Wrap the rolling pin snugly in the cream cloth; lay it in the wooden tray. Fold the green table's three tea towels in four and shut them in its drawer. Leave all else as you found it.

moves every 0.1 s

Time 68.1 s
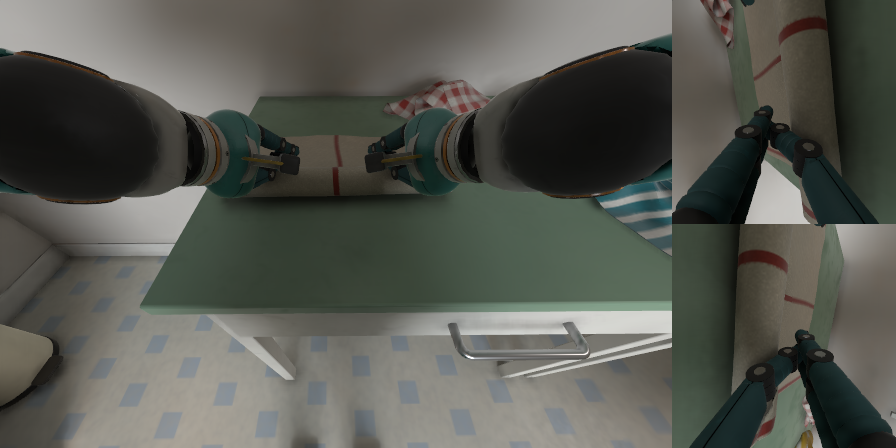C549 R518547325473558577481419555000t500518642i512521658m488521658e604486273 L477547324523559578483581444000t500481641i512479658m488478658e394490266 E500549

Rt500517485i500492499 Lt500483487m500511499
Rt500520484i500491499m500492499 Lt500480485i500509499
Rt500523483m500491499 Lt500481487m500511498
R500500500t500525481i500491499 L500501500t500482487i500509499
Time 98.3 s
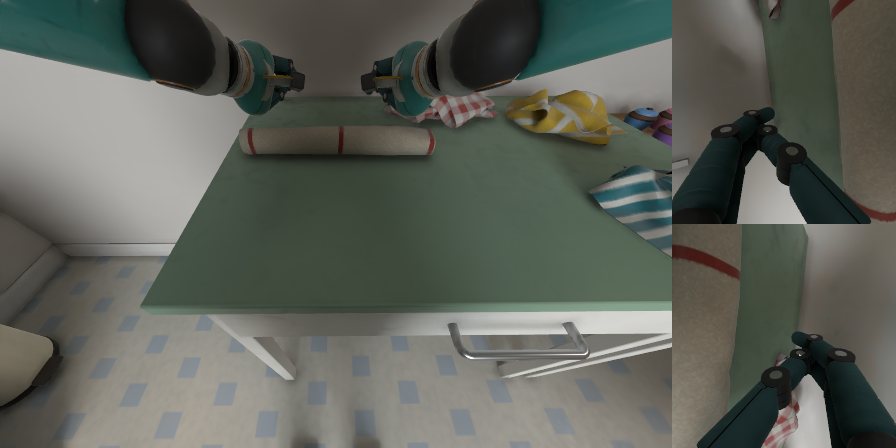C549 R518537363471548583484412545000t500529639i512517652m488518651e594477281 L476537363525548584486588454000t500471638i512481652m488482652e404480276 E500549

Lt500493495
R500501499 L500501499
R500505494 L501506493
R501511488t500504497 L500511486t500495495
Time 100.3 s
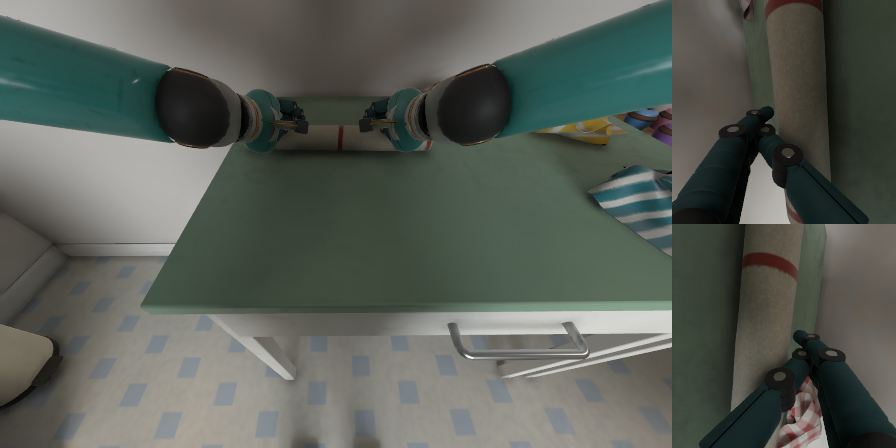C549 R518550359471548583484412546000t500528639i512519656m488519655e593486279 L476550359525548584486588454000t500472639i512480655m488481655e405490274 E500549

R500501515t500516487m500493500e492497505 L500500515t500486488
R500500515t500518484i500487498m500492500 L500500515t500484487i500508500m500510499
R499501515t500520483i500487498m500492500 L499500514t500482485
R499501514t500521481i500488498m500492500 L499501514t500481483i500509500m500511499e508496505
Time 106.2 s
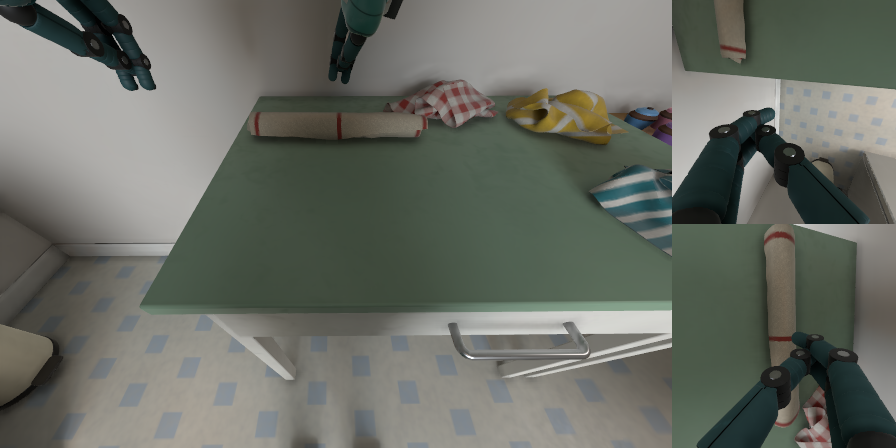C549 R500528357475590536498462592000t500529638i512517651m488518651e568451290 L437520322499594534502534406000t500470638i512482651m488482652e384437260 E500549

L500500500
Ri500498499m500498499
Rt500479511i500510501m500509500
Rt500448518i500532500m500531499 Lt500498498
Rt500417515i500546496m500545496 Li500503499
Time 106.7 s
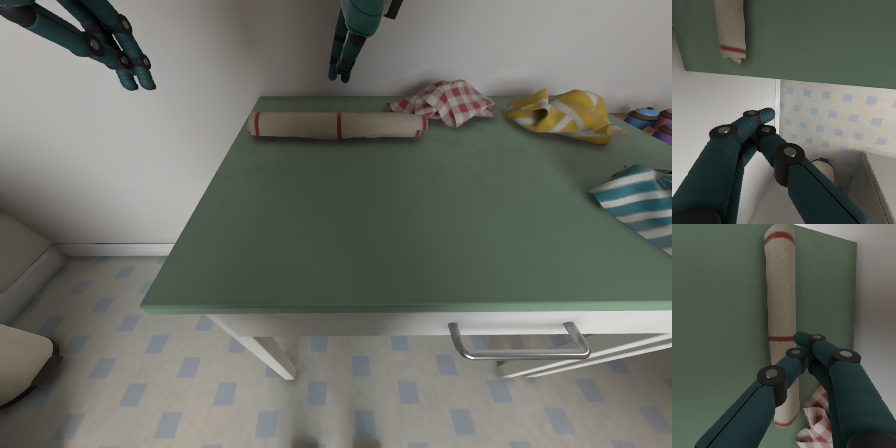C549 R500529357475590536498462593000t500513647i512527652m488528651e568451290 L437520322500594534502534406000t500470638i512482651m488482652e384437260 E500549

Rt500400508i500555493m500555494
Rt500434493m500535493 Lt500497498
Ri500519495m500519495
Rt500487495i500509498m500508498
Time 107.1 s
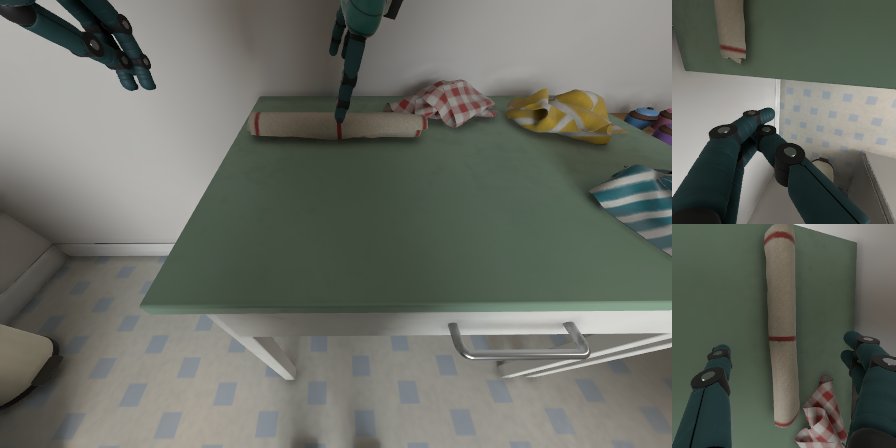C549 R500529357475590536498462593126t500428648i512574645m488574645e568451290 L437520322500594534502534406000t500470638i512482651m488482652e384437260 E500549

Ri500504500
R500501501t500498500i500498501m500498501
R499503502t500501500i500496501
R499505503499500501500t500505500i500494501m500494501 Lt500498498
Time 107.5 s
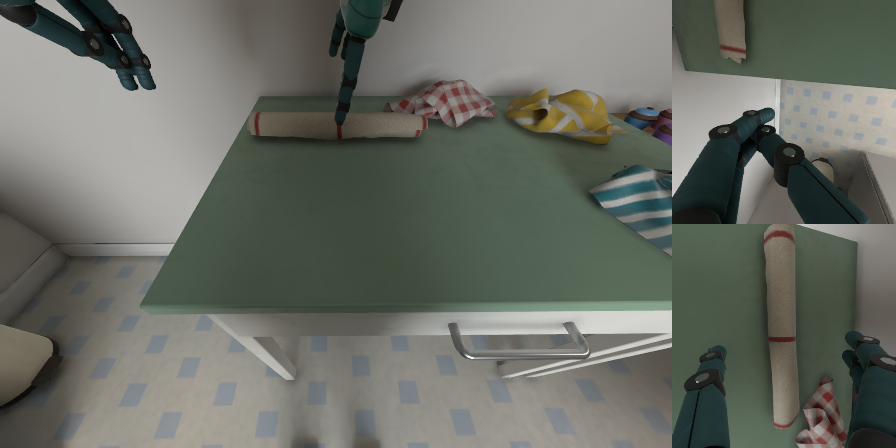C549 R500529358475590536498462593126t500426647i512573645m488574645e568451290 L437520322499594534502534406000t500470638i512482651m488482652e384437260 E500549

R499506504i500495501
R500506503i500494500m500494500
R500506503t500502499i500496500m500496500 Lt500497498
R499505503t500502499i500494501m500494501
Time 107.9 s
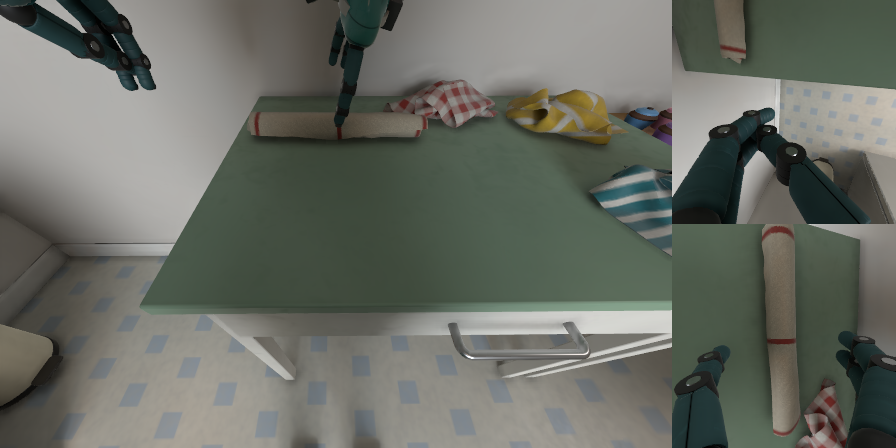C549 R500532359474590535498463593119t500430646i512566646m488567646e567454290 L437520322499594534502534406000t500470638i512482651m488482652e384437260 E500549

R499505504t500503499
R499505504499500501500t500503500i500494501m500494501 Lt500498498
R499506503t500504500 Lt500497498
R499506503t500509500i500495500m500495500
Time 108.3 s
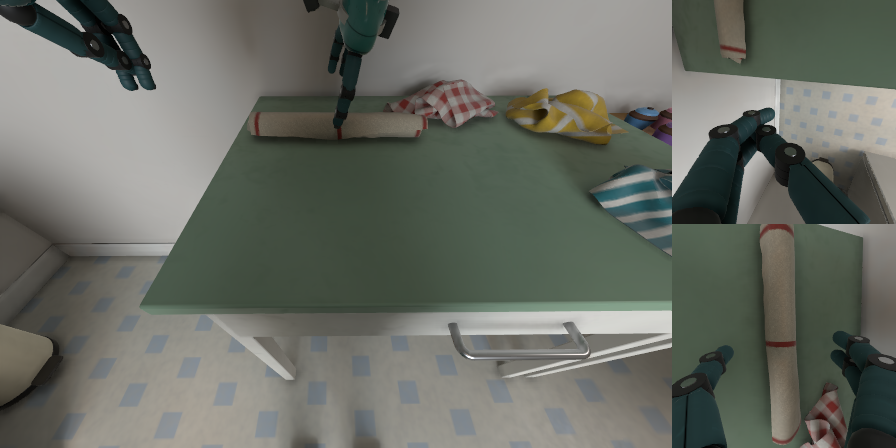C549 R499534361473590534498464593109t500435646i512561647m488561647e565457291 L437520322499594534502534406000t500470638i512482651m488482652e384437260 E500549

R499505503t500504500i500496500m500496500 Lt500498497
R499505503t500508500i500495500m500496500 Lt500498499
R499505504499499501500t500501500i500496500m500496500
R499505504t500507500i500495500m500496500 Lt500497498
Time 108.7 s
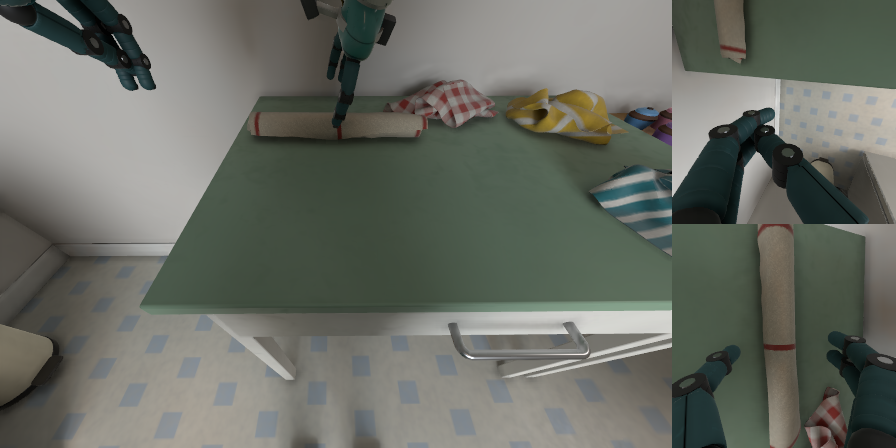C549 R499536362472590533498465594097t500442646i512555647m488556647e564460291 L437520322499594534502534406000t500470638i512482651m488482652e384437260 E500549

R500506503t500502500i500496500m500496500 Lt500498498
R499505503t500508500i500495500m500496500 Lt500499499
R499505503t500502500i500495500m500495500 Lt500498498
R499505503t500508500i500495500m500495500 Lt500497498
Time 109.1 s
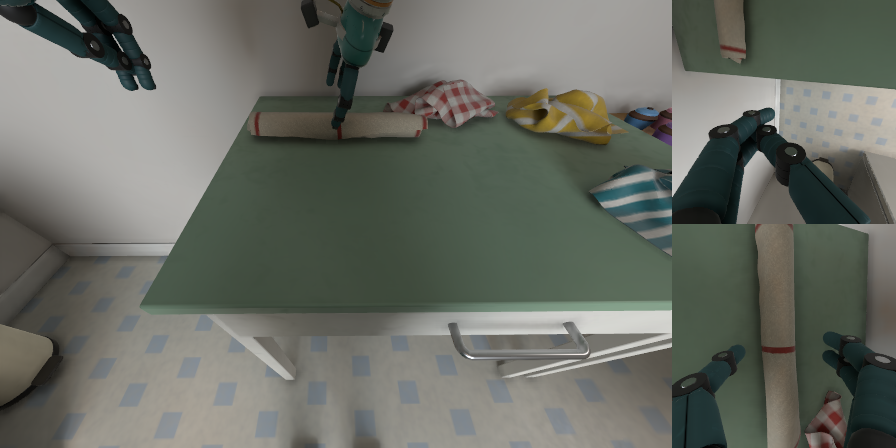C549 R498539364472590533498465594086t500447646i512550647m488551647e562463291 L437520322499594534502534406000t500470638i512482651m488482652e384437260 E500549

R500506504499500501500t500501500i500495500m500495500
R499507503t500502499m500495500
R500508503499500500500t500501499
R500509503499500500500t500503500 Lt500499499
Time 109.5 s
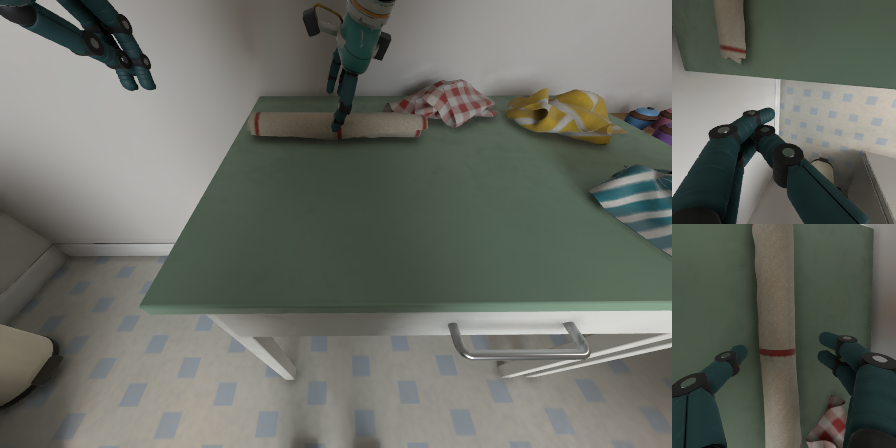C549 R498542365472591532498466594078t500451645i512546647m488546647e560466290 L437520322499594534502534406000t500470638i512482651m488482652e384437260 E500549

R500511503499500500500t500501500m500499500
R500511503498500500500t500505500i500495500m500495500 Lt500499498
R500511503t500501500i500499500m500499500 Lt500497497
R500511503499500500500t500504500i500497500m500497500 Lt500497498
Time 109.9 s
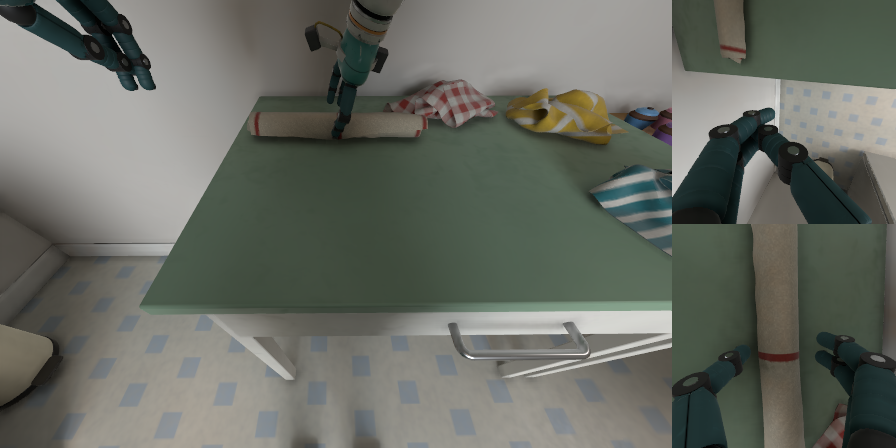C549 R498547366471591529498469595073t500454645i512544647m488543647e555471290 L437520322499594534502534406000t500471638i512482651m488482652e384437260 E500549

R500511503499500500500t500508500i500493500m500494500
R500509502499500500500t500501500i500499500m500499500 Lt500496498
Ri500502500m500502500 Lt500497498
Lt500498498
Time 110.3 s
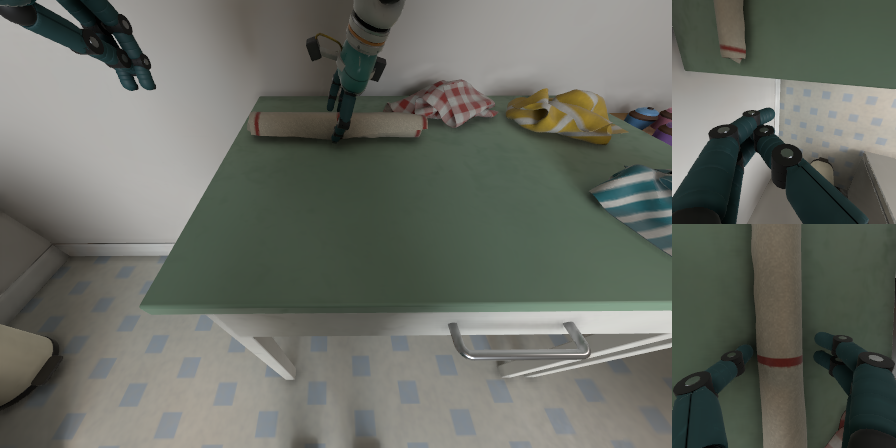C549 R498550367471592528498470595069t500456645i512542647m488542647e551475289 L437520322499594534502534406000t500470638i512482651m488482652e384437260 E500549

Rt500504500i500496500m500496500
Rt500512500i500488500m500488500 Lt500499499
Rt500512500i500488500 Lt500497498
Rt500512500i500488500m500488500
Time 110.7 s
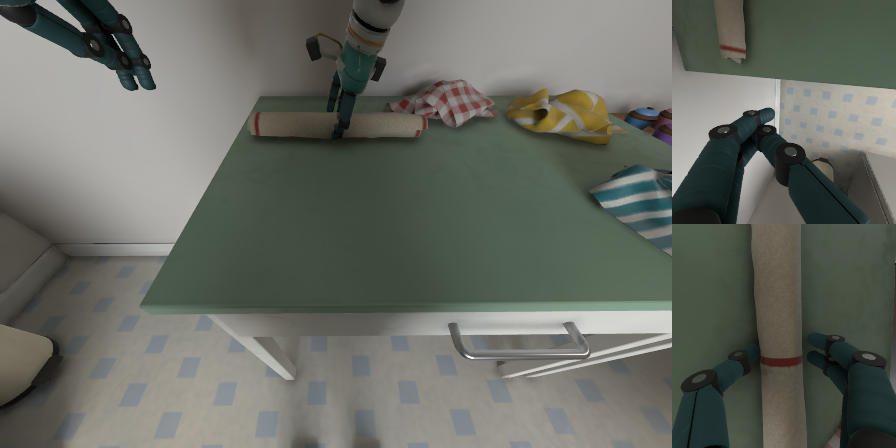C549 R498550367471592528498470595049t500466646i512532647m488533647e551475289 L437520322500594534502534406000t500470638i512482651m488482652e384437260 E500549

Rt500502500i500498500m500498500
Rt500509498i500493499m500493499
Rt500505500i500495500m500494500 Lt500498499
Rm500495500
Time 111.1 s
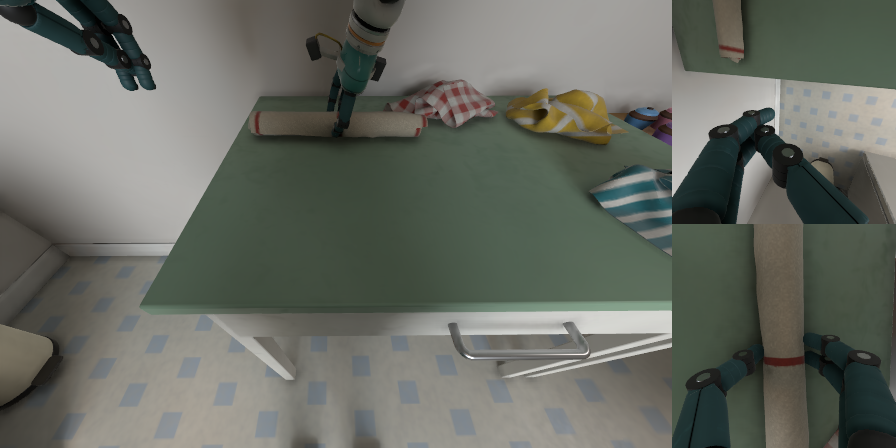C549 R498550367471592528498470595042t500470646i512529647m488529647e551475289 L437520322500594534502534406000t500470638i512482651m488482652e384437260 E500549

Rt500504499i500497499m500496499
Rt500515496i500489497m500489497 Lt500498497
Rt500524492i500482495m500482495 Lt500498498
Rt500525491i500481494m500480494
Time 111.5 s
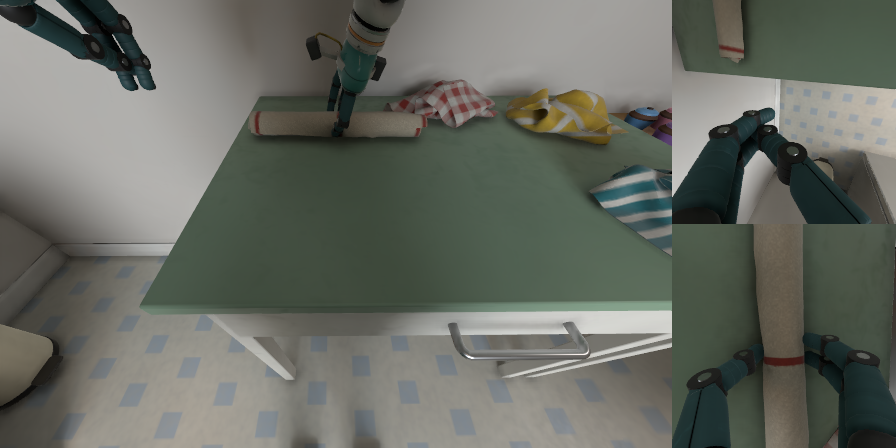C549 R498550367471592528498470595041t500470646i512528647m488528647e551475289 L437520322500594534502534406000t500471638i512482651m488482652e384437260 E500549

Rt500525491 Lt500497498
hold
hold
R500496499
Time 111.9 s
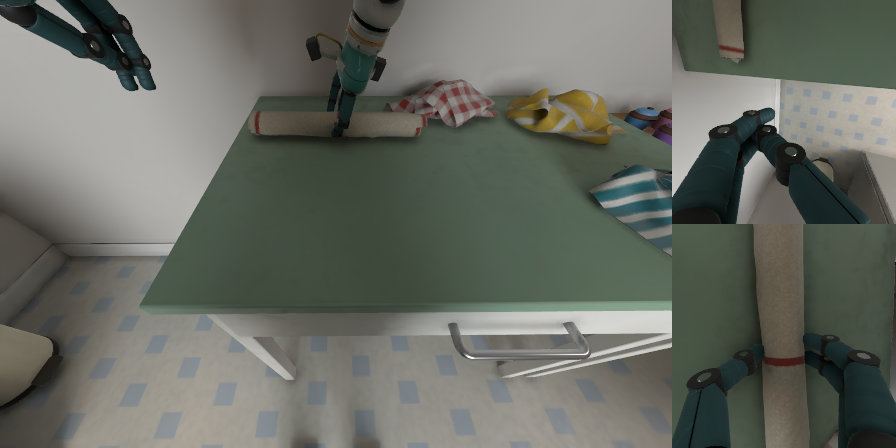C549 R498550367471592528498470595041t500471645i512528646m488528647e551475289 L437520322500594534502534406000t500470638i512482651m488482652e384437260 E500549

R500492498 Lt500497498
R500490498
R501489497i500481495
R501488494e509485502
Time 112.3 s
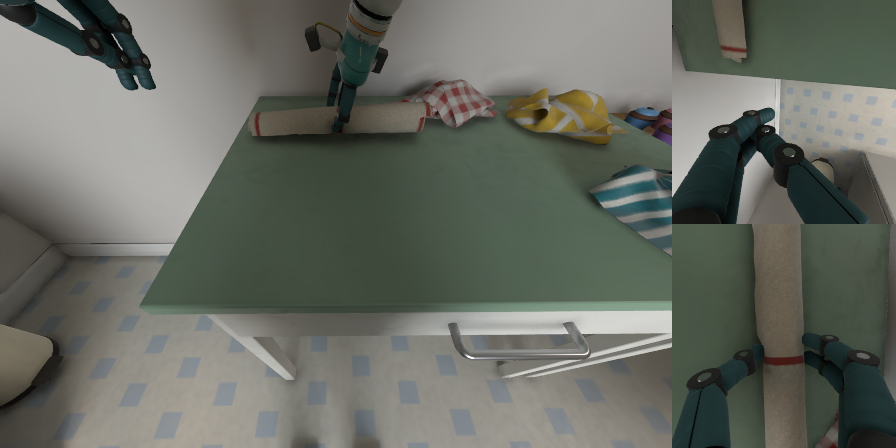C549 R498546365471592528498470595040t500471645i512527646m488528647e555472289 L437520322500594534502534406000t500470638i512482651m488482652e384437260 E500549

R501486492e511482502 Lt500498498
R501485492e513484502
R501488491499500500500e513487502
R501485491
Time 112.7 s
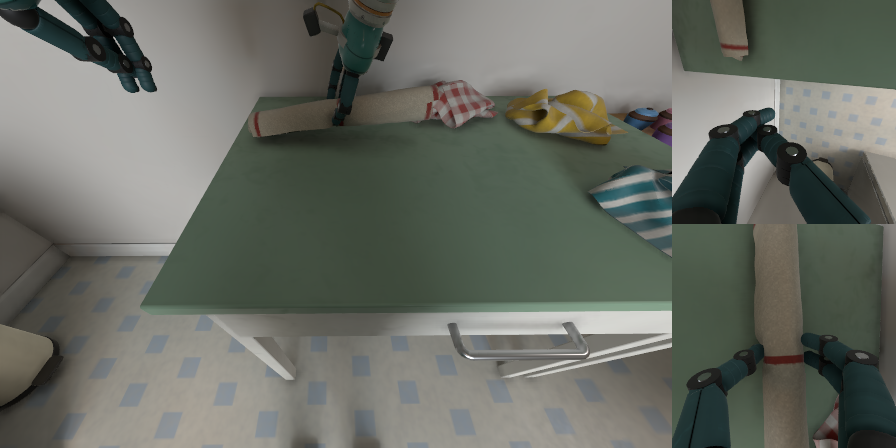C549 R499541362472592528498470595040t500471645i512526646m488528647e560465290 L437521322500594534502534406000t500471638i512482651m488482652e384437260 E500549

R501485492 Lt500497497
R501490495
Lt500497498
hold
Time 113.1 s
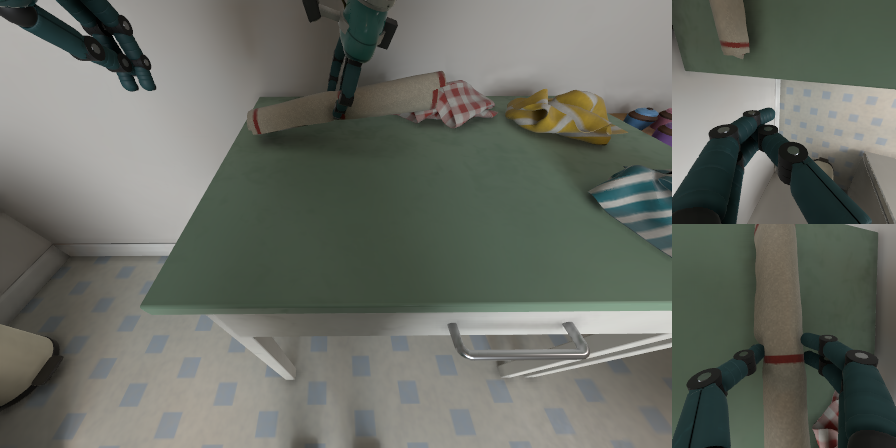C549 R499537360472592528498470595039t500471645i512526646m488528647e564461290 L437520322500594534502534406000t500471638i512482651m488482652e384437260 E500549

Lt500496498
Lt500497498
hold
Lt500499499
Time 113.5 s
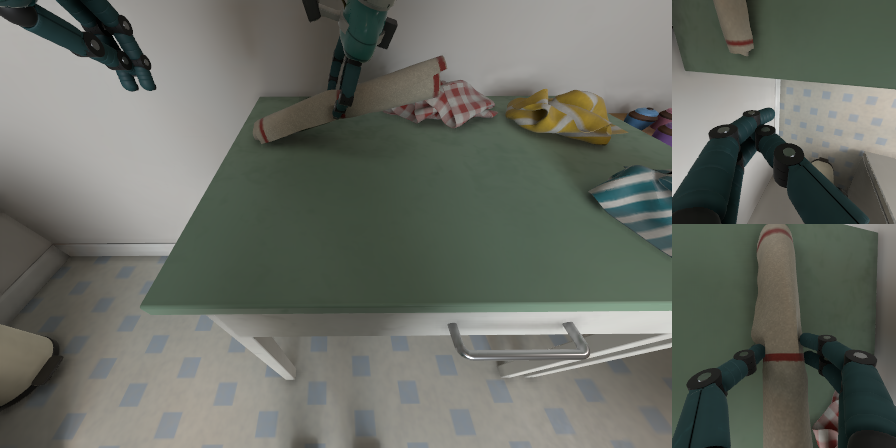C549 R499537360472592528498470595039t500471645i512525646m488528647e564461290 L437520322500594534502534406000t500470638i512482651m488482652e384437260 E500549

Lt500498498
Lt500497498
hold
R500502497
R500506494 Lt500499499
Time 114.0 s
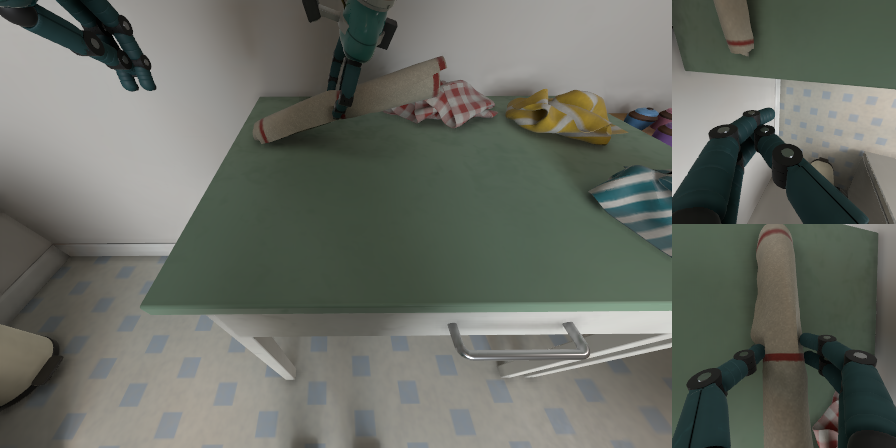C549 R499538359472592528498470595039t500471645i512525646m488528647e564461290 L437520322500594534502534406000t500470638i512482651m488482652e384437260 E500549

R500509493 Lt500499498
R499509493
R499508493 Lt500497498
R499509492
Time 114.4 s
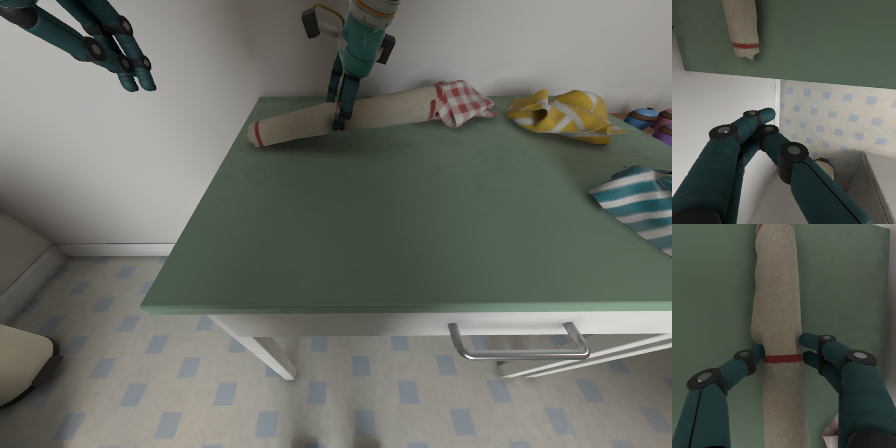C549 R499541357471592528498470595038t500471645i512525646m488528647e565462290 L437521322500594534502534406000t500471638i512482651m488483651e384437260 E500549

R500509494
R500509497
R500508499 Lt500498498
R500509499 Lt500499498
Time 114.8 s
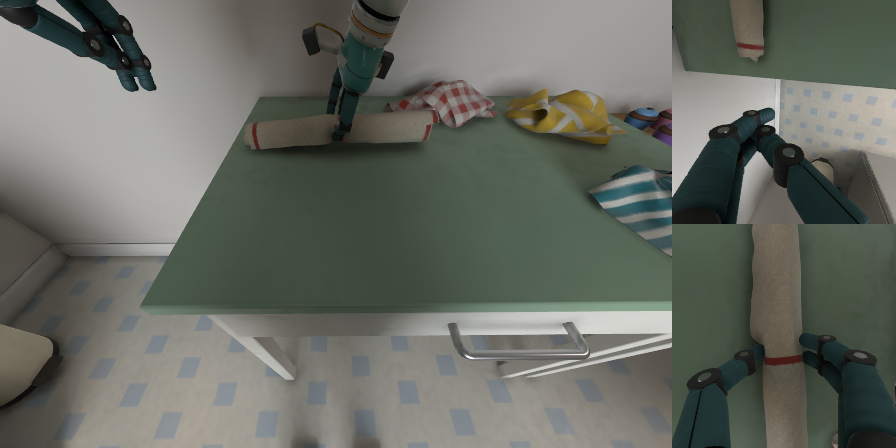C549 R499546355471592528498470595038t500471645i512524646m488527647e565464290 L437521322500594534502534406000t500471638i512482651m488483651e384437260 E500549

R500509498 Lt500498498
R499510498 Lt500497498
R499507498t500519494i500489497m500486496
Rt500504499i500502500m500499499
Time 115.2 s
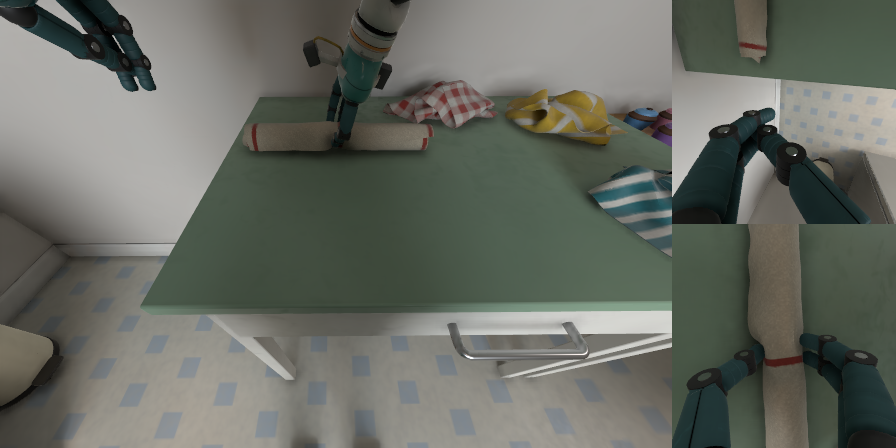C549 R499549355471591528498470595038t500471645i512525646m488527647e565466290 L437520323499594535502535406000t500471638i512482651m488483651e384437260 E500549

Rt500489500i500514501m500511499
Rt500485501i500516501m500514500
Rt500484501i500516501m500514500
Rt500492500i500507500m500507500
